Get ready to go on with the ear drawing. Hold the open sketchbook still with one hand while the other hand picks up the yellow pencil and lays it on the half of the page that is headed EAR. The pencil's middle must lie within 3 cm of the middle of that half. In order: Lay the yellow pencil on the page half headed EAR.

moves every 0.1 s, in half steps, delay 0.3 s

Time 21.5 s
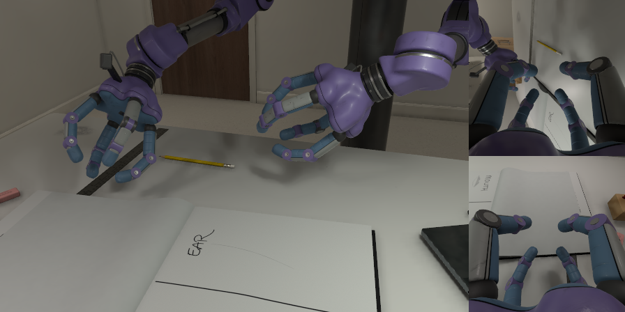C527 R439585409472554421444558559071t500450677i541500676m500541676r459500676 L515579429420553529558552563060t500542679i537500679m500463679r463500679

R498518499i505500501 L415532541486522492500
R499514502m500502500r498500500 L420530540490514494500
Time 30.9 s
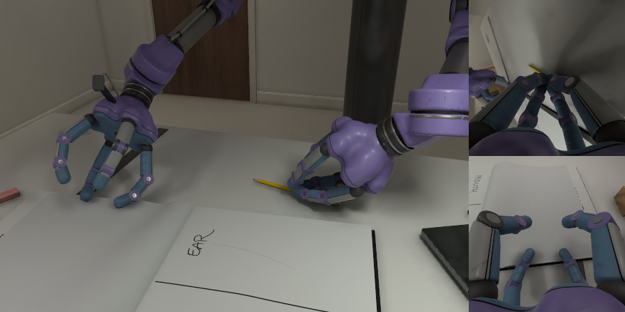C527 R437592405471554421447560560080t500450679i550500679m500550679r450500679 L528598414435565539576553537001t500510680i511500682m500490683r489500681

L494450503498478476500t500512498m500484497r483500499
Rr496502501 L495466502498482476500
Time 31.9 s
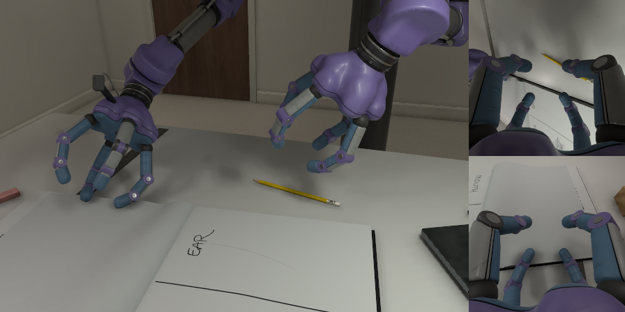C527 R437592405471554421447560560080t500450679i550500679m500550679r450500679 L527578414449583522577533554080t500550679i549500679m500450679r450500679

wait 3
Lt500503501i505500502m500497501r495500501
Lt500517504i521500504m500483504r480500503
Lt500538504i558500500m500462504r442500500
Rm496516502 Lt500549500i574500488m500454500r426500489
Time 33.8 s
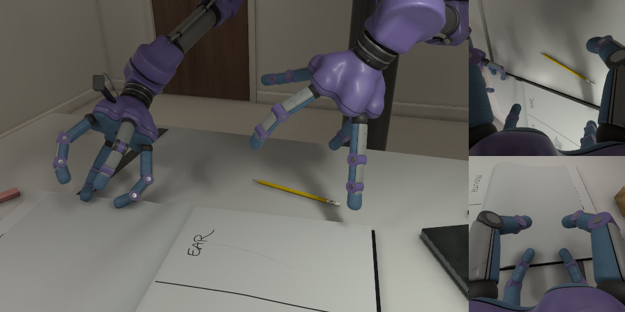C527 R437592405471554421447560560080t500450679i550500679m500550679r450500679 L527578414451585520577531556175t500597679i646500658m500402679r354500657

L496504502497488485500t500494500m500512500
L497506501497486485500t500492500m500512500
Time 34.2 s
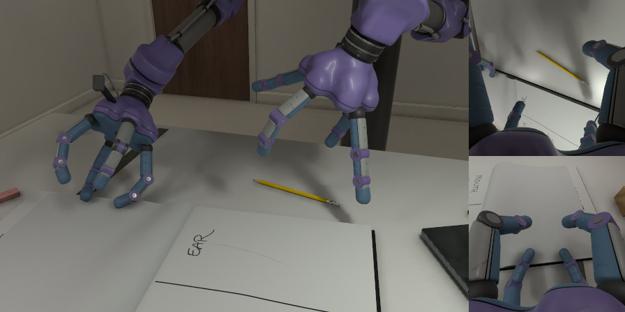C527 R437592405471554421447560560080t500450679i550500679m500550679r450500679 L527579414459590515574524563155t500591679i646500658m500416679r354500658

L497508501498488483500t500492500m500512500
L497508501497488485500t500492500m500512500
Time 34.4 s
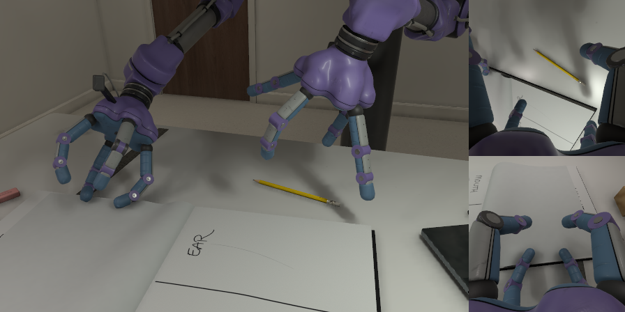C527 R437592405471554421447560560080t500450679i550500679m500550679r450500679 L527579414463592512572521566142t500585679i646500658m500424679r354500658

L497508501495486484500t500491500m500512500
Rr497502501 L497510501495486484500t500491500m500512500
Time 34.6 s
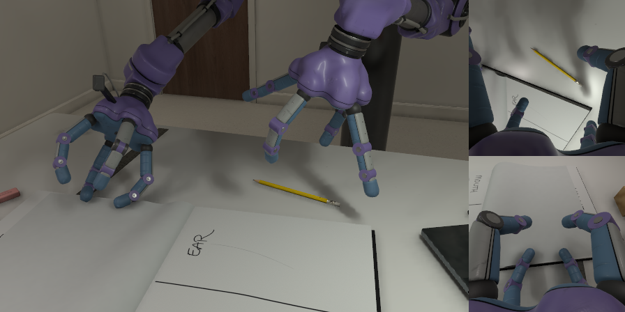C527 R437592405471554421447560560080t500450679i550500679m500550679r450500679 L527580414468594510570516570130t500580679i646500658m500431679r354500658

L496510500497488485500t500489500m500512500
Rr497502500 L496510500498488483500t500488500m500512498
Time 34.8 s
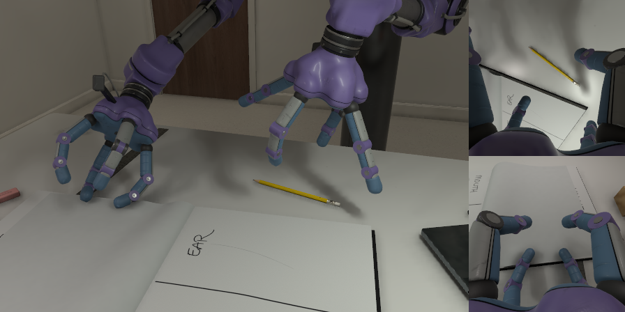C527 R437592405471554421447560560080t500450679i550500679m500550679r450500679 L527581414473596507568513572117t500575679i646500658m500438679r354500658

L497512501498486483500t500488500m500512493
L497512501497486485500t500488500m500511490
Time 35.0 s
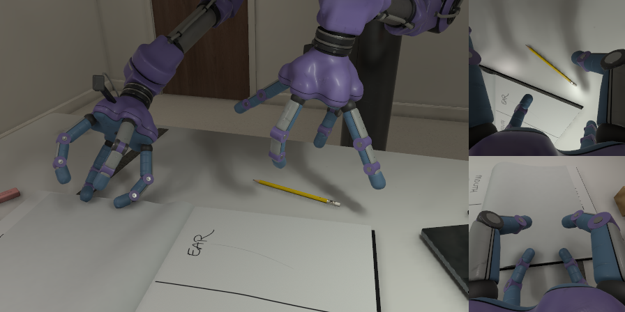C527 R437592405471554421447560560080t500450679i550500679m500550679r450500679 L526582414479598505564511576104t500569679i646500658m500445679r354500658

L497516501497488485500t500488500m500513487
L497516501497488485500t500488495m500505493
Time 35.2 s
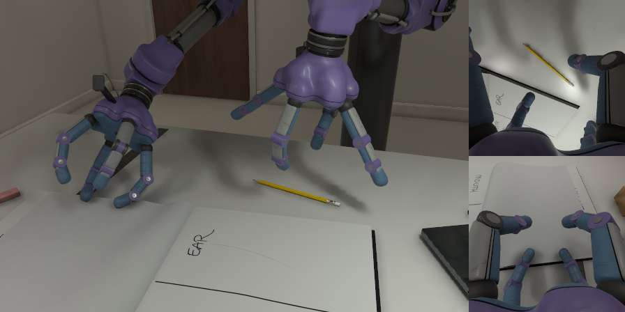C527 R437592405471554421447559560080t500450679i550500679m500550679r450500679 L526583414485599503561507579088t500561679i646500658m500453678r354500658

L496516500498490487500t500488490m500504495
L496518500497490489500t500489489m500502498
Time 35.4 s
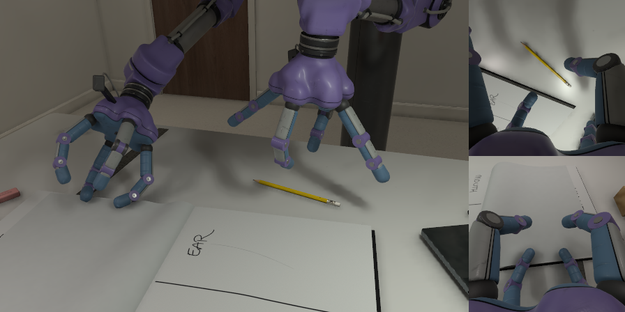C527 R437592405470554421447559560080t500450679i550500679m500550679r450500679 L526585414490599502558504582072t500553679i646500658m500461670r354500658

L497522501498492492500t500490491m500500499
Rr496503501 L500526500498496495500t500496500i498500501m500503498r502500502
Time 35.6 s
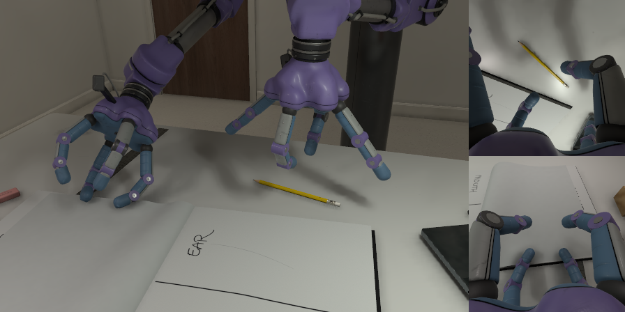C527 R437592405470554421447559561079t500450679i550500679m500549679r450500679 L526586414495600501554502584059t500544676i646500658m500466665r354500658

L498530499t500502502i500500499m500501499r500499500
L498528499t500500498i501500499m500501500r500500499
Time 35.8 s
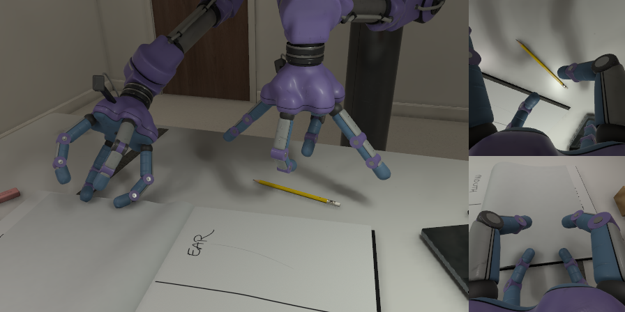C527 R437592405470554421447559561079t500450679i550500679m500549679r450500679 L526588415499600500551501586051t500537668i646500658m500467663r354500658

Rm495516502 L498518499t500497494
L501510498t500498498i498500502m500503499r501500500
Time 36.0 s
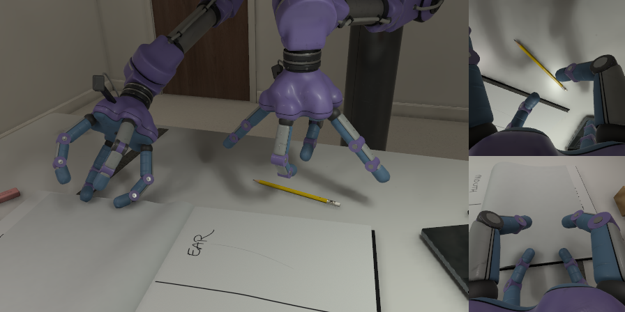C527 R437592405470554421447559561079t500450679i550500679m500549679r450500679 L526591415501600500551500586047t500534668i644500659m500468663r355500658

Lt500499499i500500501m500501500r497500497
Li499500501m500502499
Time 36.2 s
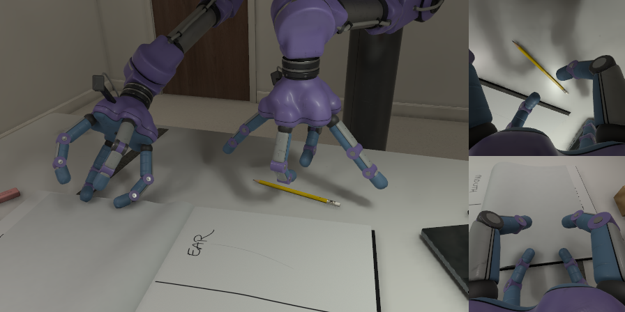C527 R436592405470554421447559561079t500450679i550500679m500549679r450500679 L526594415501600500551500586047t500535666i646500657m500468663r356500660

Lt500499498i496500504m500502499r497500498
L500510500t500496499i500500499m500504501r495500495
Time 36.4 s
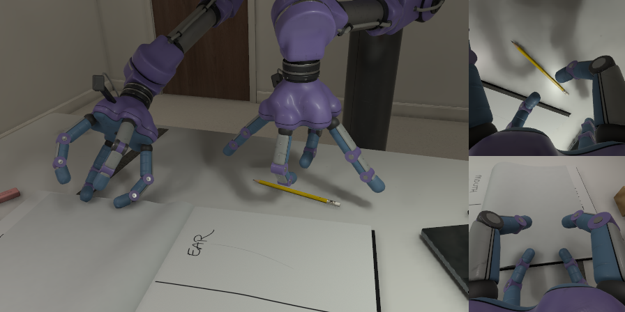C527 R437592405471554421447560560080t500450679i550500679m500550679r450500679 L526594414500600500551500586045t500533665i645500658m500469662r360500663

Rr497502501 L498528499502502501500i502500498m500504501r495500495
L498542499t500496500m500504501
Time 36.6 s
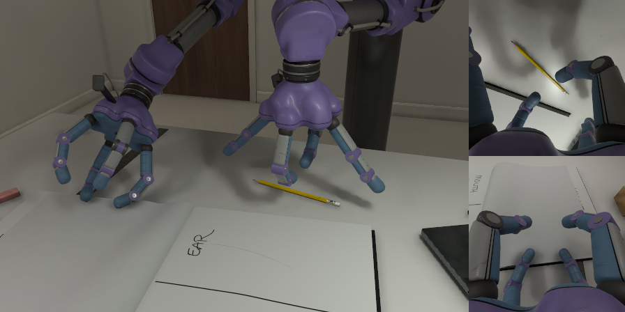C527 R437592405471554421447560560080t500450679i550500679m500550679r450500679 L526594414500600500551500586044t500533664i645500659m500470662r359500662

L499544497500502500500t500494500m500505500
L498538499500502500500m500505500
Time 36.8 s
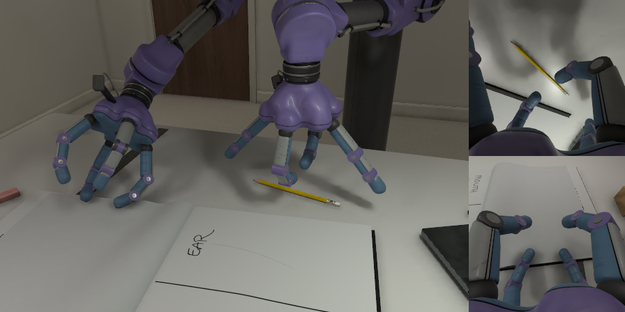C527 R437592405471554421447560560080t500450679i550500679m500550679r450500679 L526596415500600500551500586039t500531663i643500660m500472663r357500660

L498526499t500495500m500505500
Rm495515503 L500514500t500495500m500505500
